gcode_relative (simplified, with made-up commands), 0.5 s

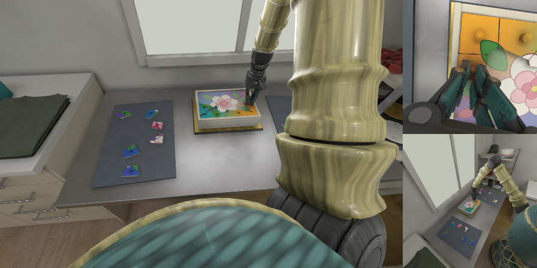R 574 -610 879, -1 0 -100, 60 80 -1, 11. Base. Head -32 50. Camera 116 -41 1430, 55 -34 -77, -52 -85 0

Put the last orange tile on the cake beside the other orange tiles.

G91 G1 X-0.3 Y-0.2 Z0.4 A0.1 B0.0 C0.0 S26.7
